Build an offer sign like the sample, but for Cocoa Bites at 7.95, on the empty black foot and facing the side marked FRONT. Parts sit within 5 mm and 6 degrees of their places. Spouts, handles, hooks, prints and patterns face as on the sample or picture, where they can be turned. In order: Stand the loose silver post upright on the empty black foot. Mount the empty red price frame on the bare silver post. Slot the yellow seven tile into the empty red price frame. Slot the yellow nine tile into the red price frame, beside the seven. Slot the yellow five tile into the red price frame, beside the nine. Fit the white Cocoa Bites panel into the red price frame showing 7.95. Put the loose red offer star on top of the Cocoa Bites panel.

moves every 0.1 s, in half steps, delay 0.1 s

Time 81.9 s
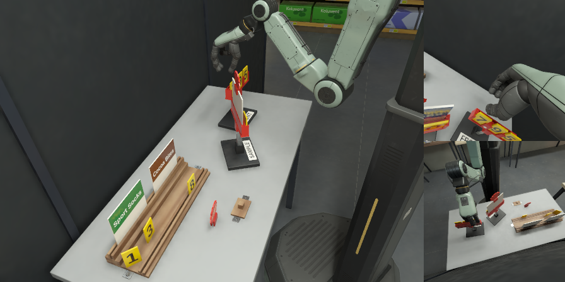C538 R506638534493600505411492545027t519533649i531579650m509579650r486549579e591635479

R440504411r500500501
R440506411
R439510414498498501500
R439514414
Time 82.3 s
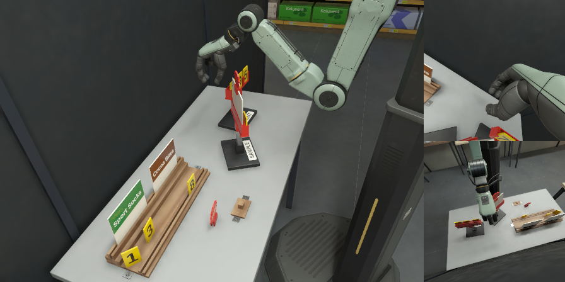C538 R492638515493600504410492543026t520533649i531579650m509579650r486549580e588635476

R440516411498498501500
R441520413498496501500
R441522415
R441526415
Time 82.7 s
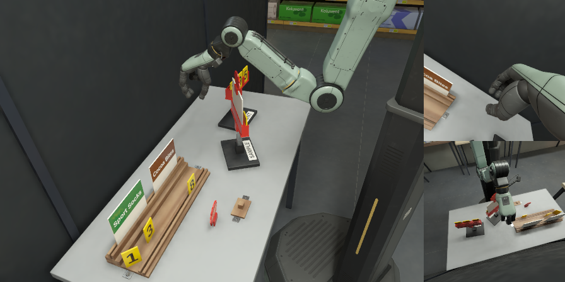C538 R478642495494600504410493542026t520533649i531579650m509579650r486549580e582634472

R441530415
R442532417500498500500
R443534419498496501500
R443538419
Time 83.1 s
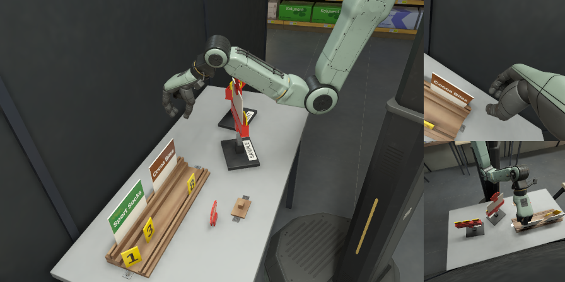C538 R465649476494600504409493541026t520533649i531579650m509579650r486549580e575632468

R447542421
R450544428
R466548452
R483544475499498503500
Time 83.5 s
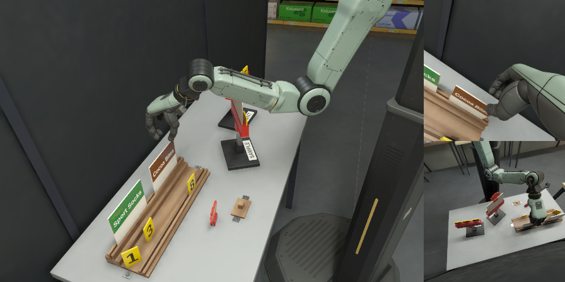C538 R453658458494600503409493540026t520533649i531579650m509579650r486549580e567629462

R494526492
hold
R502500504500500500500
hold
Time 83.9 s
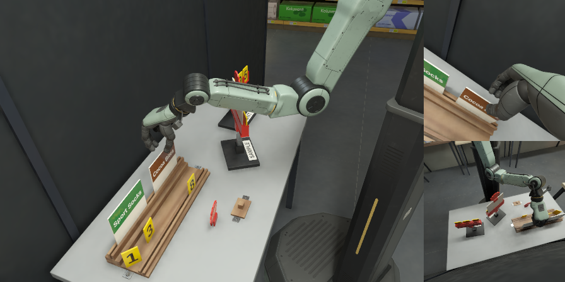C538 R451664455493600503408493539026t520533649i531579650m509579650r486549580e566629461

R500504500t500501500i500497500m500498500
R498514501t500505500i500494500m500495500
R499528503i500494500m500495500
R501534502t500504500i500493500m500495500
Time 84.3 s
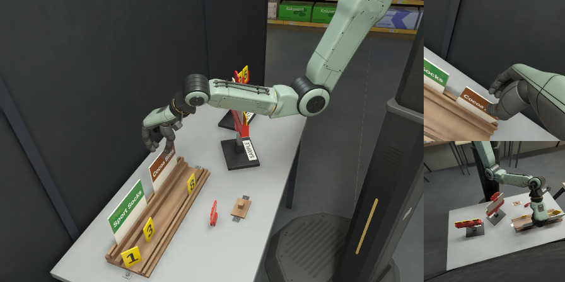C538 R450666455493600503408493539023t520535649i531576650m509577650r486549580e566629461

R500532500t500504500i500493500m500495500
R500518500t500504500i500493500m500495500
R500506500t500504500i500493499m500494500
R500500500t500504500i500494499m500494500
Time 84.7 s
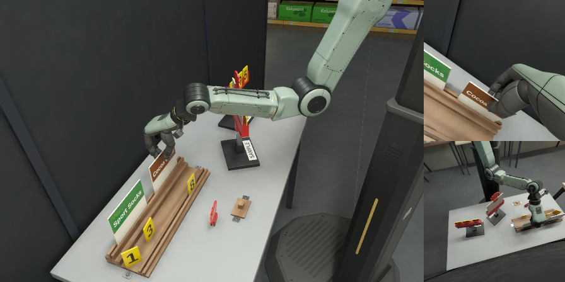C538 R450672455494600503408493539010t520540649i531568651m509571650r486549580e567629461

Rt500504500m500494500
Rt500504500m500495500
Rt500506498i498497499m499497498r500500499
Rt501514495i497493497m499495496r500500496
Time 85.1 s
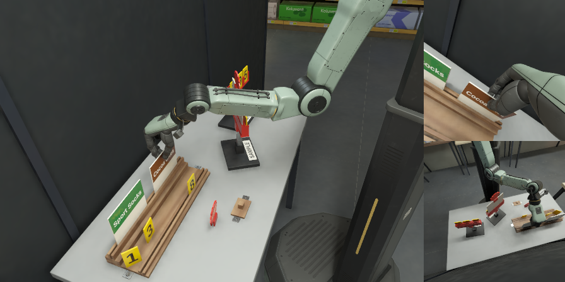C538 R450672455493600503408493539001t520543649i532563650m509564650r486549580e567629461

Rt502520492i497490496m499492495
Rr500500496
Rt502519493i498489496m499491496r500500497
Rr500500497
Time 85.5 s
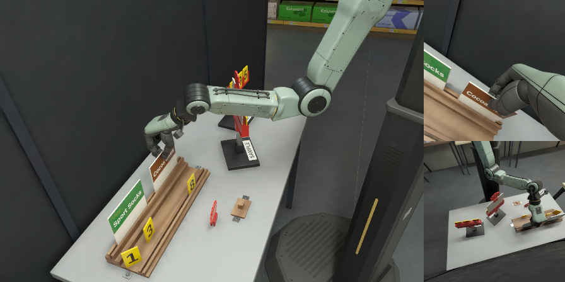C538 R450672455493600503408493539000t520546648i530563650m508563649r486549576e567629461

Rr500501497
R500496500r500501497
R500480500
R502458504i497489495r500501497
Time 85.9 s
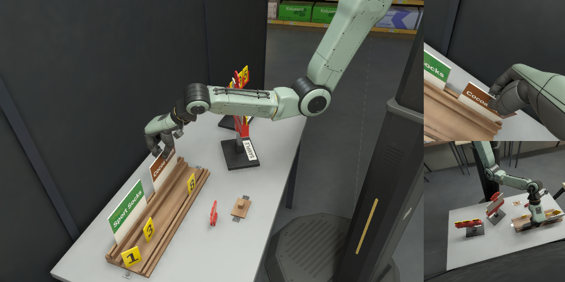C538 R450672455493600503408493539000t520545648i531562650m508563649r486550572e567629461

R504446518
R507442539r500501497
R515450564499502498500
R522460583501502497500
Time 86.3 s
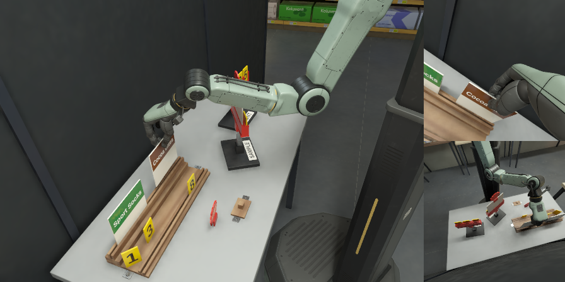C538 R451661459493600503408492539000t519545648i530562650m508563649r486551569e567629463

R526468592502502499500
R529468593502502499500
R532468591502502499500
R535468587502502499500
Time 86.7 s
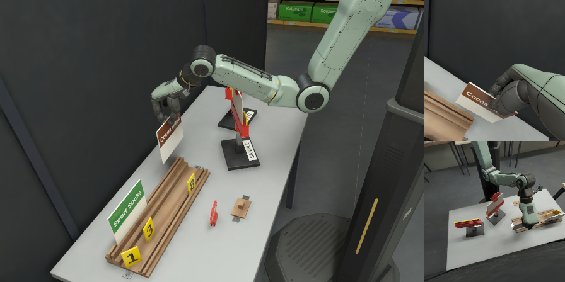C538 R457653479494600503409493541000t519545648i530562650m508563649r486551568e569630469

R540468587502502499500
R541466587502504499500
R545468585
R548468581501502497500
